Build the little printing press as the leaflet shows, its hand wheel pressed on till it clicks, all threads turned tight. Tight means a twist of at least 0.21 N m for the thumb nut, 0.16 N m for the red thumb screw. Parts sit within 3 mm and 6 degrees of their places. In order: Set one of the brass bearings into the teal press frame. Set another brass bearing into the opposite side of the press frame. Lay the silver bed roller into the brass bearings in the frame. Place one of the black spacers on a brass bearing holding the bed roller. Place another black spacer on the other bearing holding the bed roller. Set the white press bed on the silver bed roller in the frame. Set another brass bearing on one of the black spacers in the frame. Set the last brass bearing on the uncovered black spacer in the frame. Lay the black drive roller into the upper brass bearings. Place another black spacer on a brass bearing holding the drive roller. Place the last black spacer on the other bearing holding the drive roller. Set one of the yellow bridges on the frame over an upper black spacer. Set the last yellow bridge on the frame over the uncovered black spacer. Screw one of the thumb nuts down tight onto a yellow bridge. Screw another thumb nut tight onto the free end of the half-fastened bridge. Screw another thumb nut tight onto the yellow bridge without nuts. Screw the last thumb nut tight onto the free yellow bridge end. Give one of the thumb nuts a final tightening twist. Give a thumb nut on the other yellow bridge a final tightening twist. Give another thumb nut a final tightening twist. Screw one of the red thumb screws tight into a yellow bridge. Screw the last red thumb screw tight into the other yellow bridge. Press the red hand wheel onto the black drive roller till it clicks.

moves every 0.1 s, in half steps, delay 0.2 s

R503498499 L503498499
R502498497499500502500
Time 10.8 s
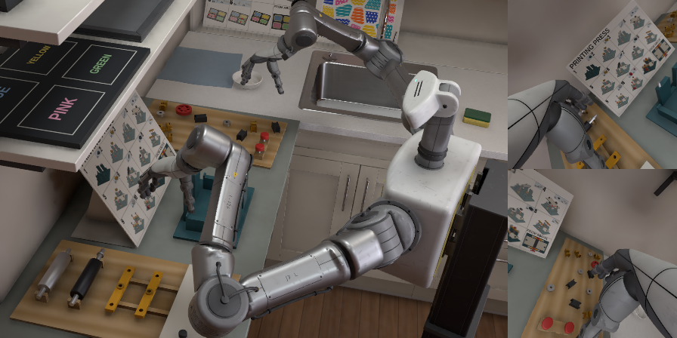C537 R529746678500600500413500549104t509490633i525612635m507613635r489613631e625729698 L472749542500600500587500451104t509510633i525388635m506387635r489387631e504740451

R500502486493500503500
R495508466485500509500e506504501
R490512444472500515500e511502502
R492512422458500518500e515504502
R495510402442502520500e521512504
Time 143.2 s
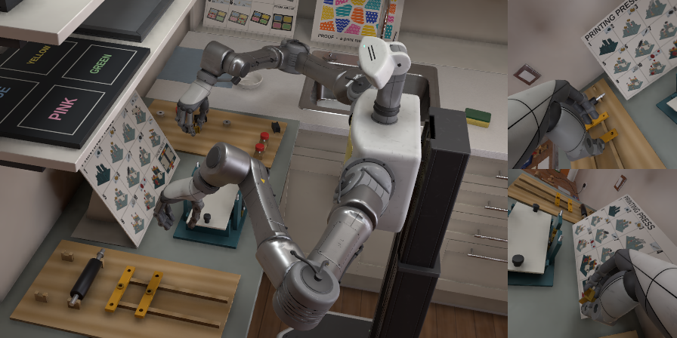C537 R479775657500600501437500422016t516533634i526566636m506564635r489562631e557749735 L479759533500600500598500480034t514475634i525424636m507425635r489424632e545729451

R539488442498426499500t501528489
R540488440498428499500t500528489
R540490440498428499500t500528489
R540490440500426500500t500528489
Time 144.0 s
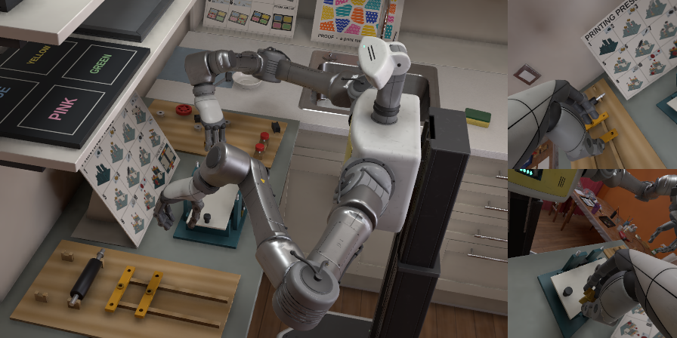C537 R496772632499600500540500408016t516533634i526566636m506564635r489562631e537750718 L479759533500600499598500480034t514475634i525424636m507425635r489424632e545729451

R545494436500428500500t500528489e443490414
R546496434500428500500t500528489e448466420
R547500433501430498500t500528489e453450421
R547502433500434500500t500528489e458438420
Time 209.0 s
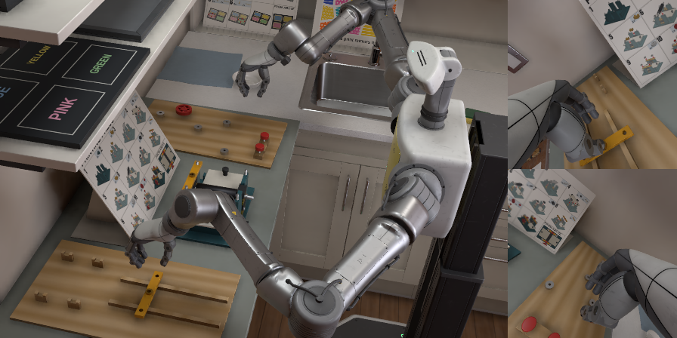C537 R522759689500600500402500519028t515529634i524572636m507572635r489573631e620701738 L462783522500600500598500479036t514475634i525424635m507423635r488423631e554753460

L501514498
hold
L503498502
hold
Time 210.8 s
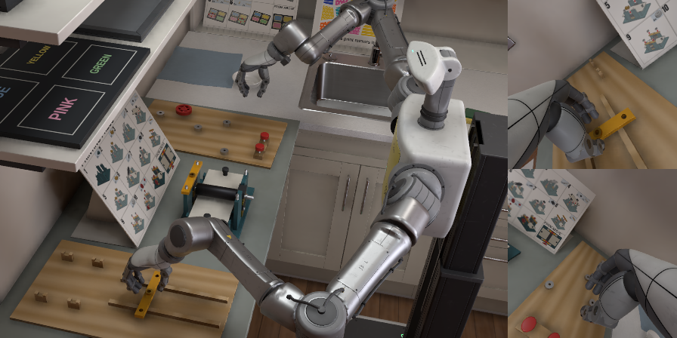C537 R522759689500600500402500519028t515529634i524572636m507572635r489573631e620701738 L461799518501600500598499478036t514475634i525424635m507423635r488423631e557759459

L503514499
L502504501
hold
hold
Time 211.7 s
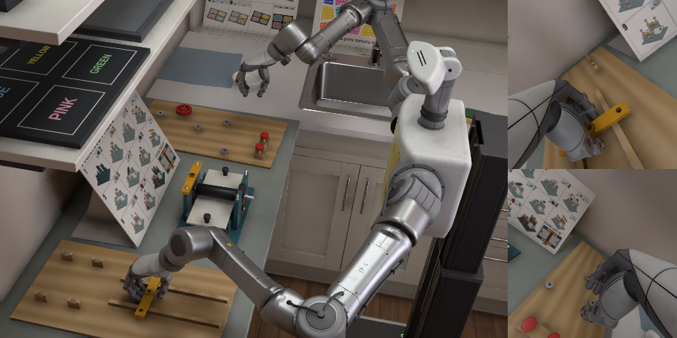C537 R522759689500600500402500519028t515529634i524572636m507572635r489573631e620701738 L461804518501600500598499478033t515474634i525425635m507425635r488425631e557763460

Li500505500m500505500r500505500
Lt500497500i500505500m500505500r500506500
Lt500497500i500505500m500505500r500506500
Lt500501500i499500500m500502500r500501500
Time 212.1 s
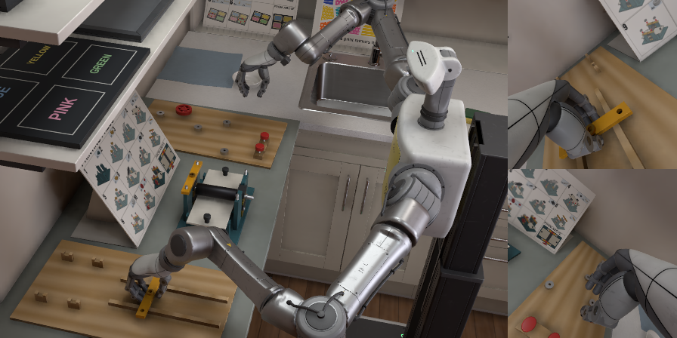C537 R522759689500600500402500519028t515529634i524572636m507572635r489573631e620701738 L461805518501600500598499478021t515469634i525432635m507432635r488433632e558763460

Lt501490498i499505498m500502499r500502499
Lt502479493i498510496m499504497r500504499
Lt503471490i498515495m499507497r500504498
Lt503473490r500504498
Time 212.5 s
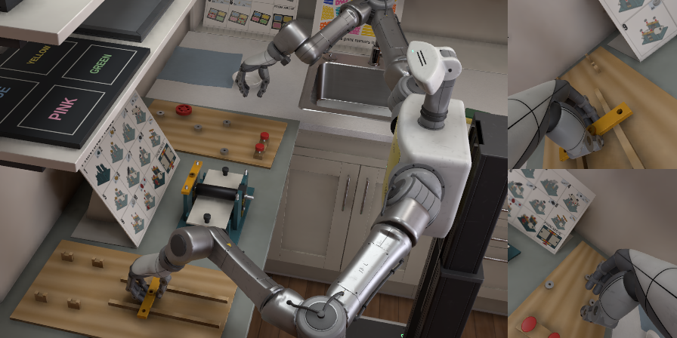C537 R522759689500600500402500519028t515529634i524572636m507572635r489573631e620701738 L461804518501600500598499478018t515469634i525435635m507434635r488435632e557763460

Lt502473490i498516494m500508497r501504498
Lt502473490
Lt502473490
Lt502473490r500503499
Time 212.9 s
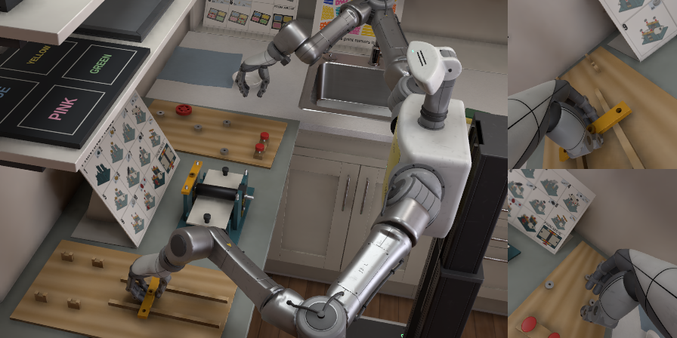C537 R522759689500600500402500519028t515529634i524572636m507572635r489573631e620701738 L461804518501600500598499478017t516467634i524435635m506435635r489436631e558763460

L502494501t502473490
L502482501t502473490
L503462502t502473490
L506432506t502473490
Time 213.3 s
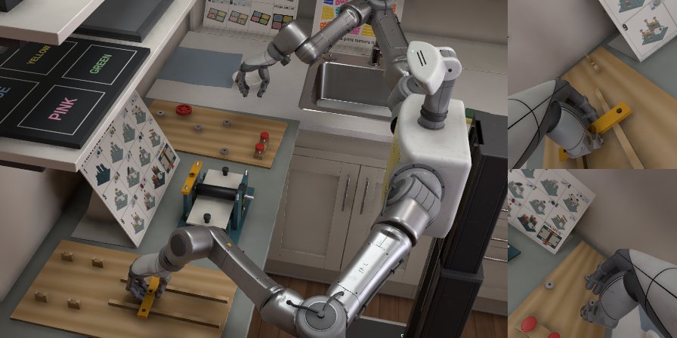C537 R522759689500600500402500519028t515529634i524572636m507572635r489573631e620701738 L461804518501600500598499478017t516467634i524435635m506435635r489436631e557763460

L512408515t502473490
L529404540t502473490
L548414566t502473490
L560432585t502473490
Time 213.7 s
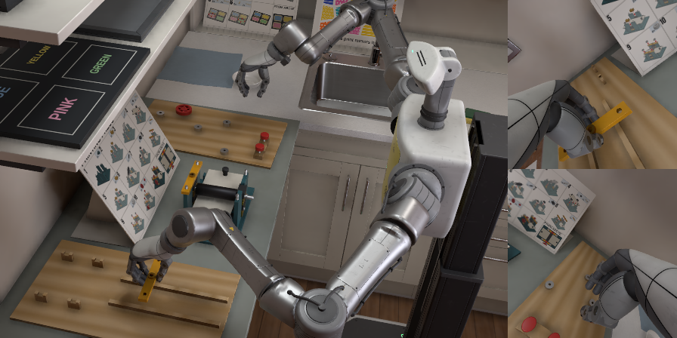C537 R522759689500600500402500519028t515529634i524572636m507572635r489573631e620701738 L462789520500600500598500478017t516467634i524435635m506435635r489436631e556757459

L565448595t502473490m500507497
L569460600501498498500t501473490
L571464601t501473490e452494546
L570468603t501473490
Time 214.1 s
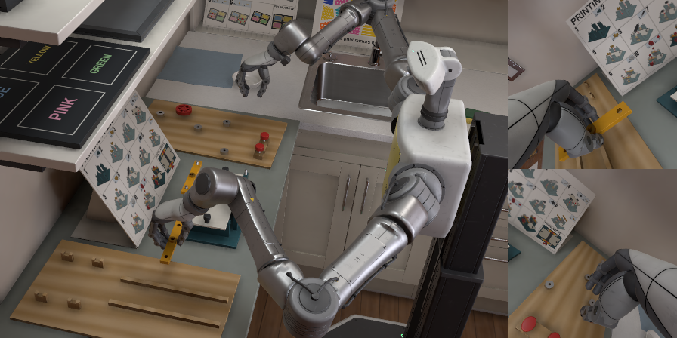C537 R522759689500600500402500519028t515529634i524572636m507572635r489573631e620701738 L475776538500600500598500479017t516467634i524435635m507435635r489435631e551752463

L572472604498500499500t501473490i499515494
L572476604t501473490
L572476604t501473490e438492584
L573478605501500498500t501473490i498514495e443454575
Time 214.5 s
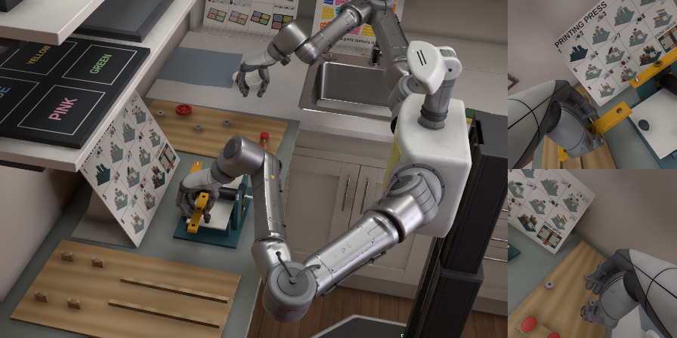C537 R522759689500600500402500519028t515529634i524572636m507572635r489573631e620701738 L489769560500600500598500480017t516467634i525435635m507435635r489435631e541752473

L573480605t501473490e447430577
L573486602t501473490e453412579
L570494599501500498500t501473490e460418586
L561508583t501473490e470436578
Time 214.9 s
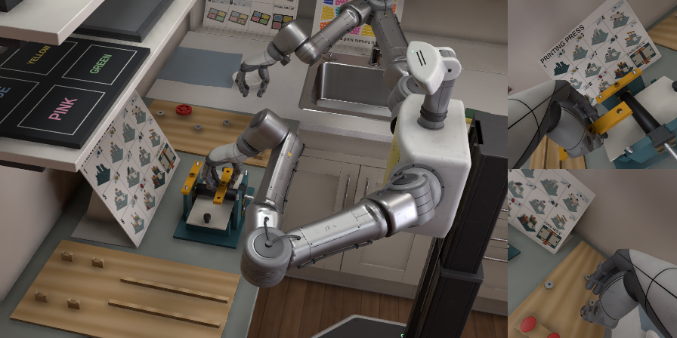C537 R522759689500600500402500519028t515529634i524572636m507572635r489573631e620701738 L504766583500600500598500480017t516467634i525435635m507435635r489435631e528744490

L548522563501500498500t501473490e478468564
L528526534t501473490
L511522512t501473490
L503512499t501473490
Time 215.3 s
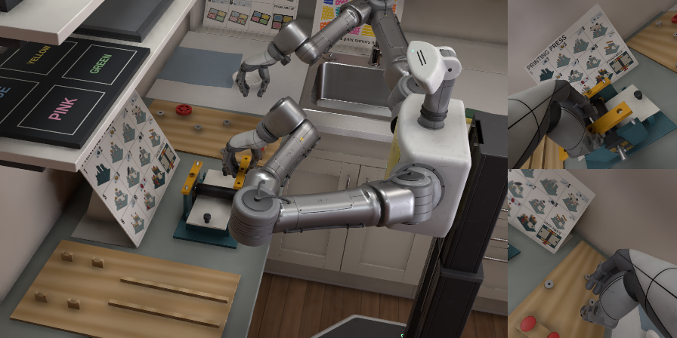C537 R522759690500600500402500519028t515529634i524572636m507572635r489573631e620701738 L516769599500600499598500481017t516467634i525435635m507435635r489435631e521730506

Lt501473490
Lt501473490
Lt501473490
Lt501473490
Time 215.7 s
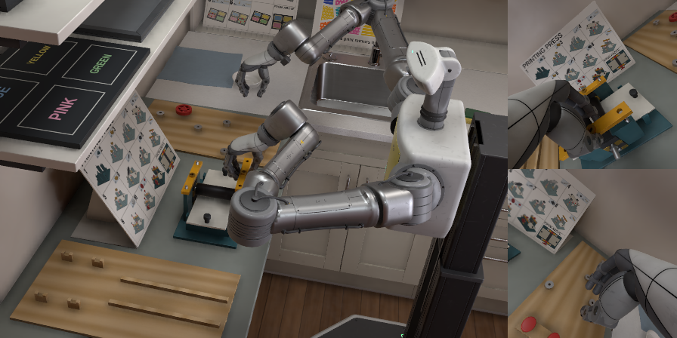C537 R522759689500600500402500519028t515529634i524572636m507572635r489573631e620702738 L516771600501600500598499481017t516467634i525435635m507435635r489435631e521732508

Lt501473490
L500498496t501473490
L501500494t501473490
Lt501473490
